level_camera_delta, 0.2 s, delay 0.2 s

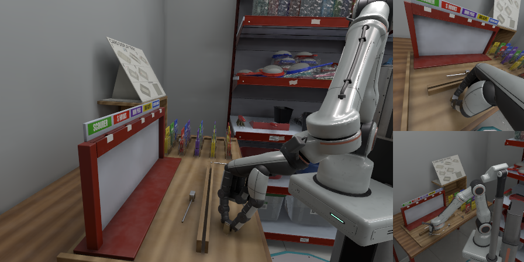R 96 316 442, -28 94 -21, -65 -3 76, 0, tips 22 51 176, 24 80 178, 9 62 97, -14 57 86, -30 57 78. Base. Camera 356, 1 24 97, 100 -4 0

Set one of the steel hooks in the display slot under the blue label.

R500497500500501500500t501511497i501489496m500500494r500502494l500501496
